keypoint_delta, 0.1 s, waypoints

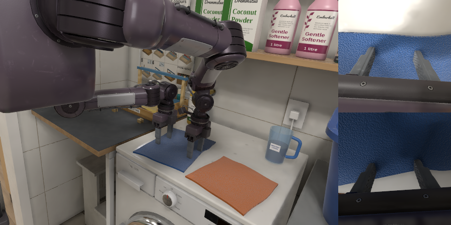R 138 454 811, -1 100 1, 61 0 80, 66. L 15 454 906, 1 100 0, 61 -1 80, 66. Base. Camera 1321, 3 35 94, 100 -8 0

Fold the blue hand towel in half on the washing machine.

R499500501499500494505501501 L501500499501501504496500497 B500500500
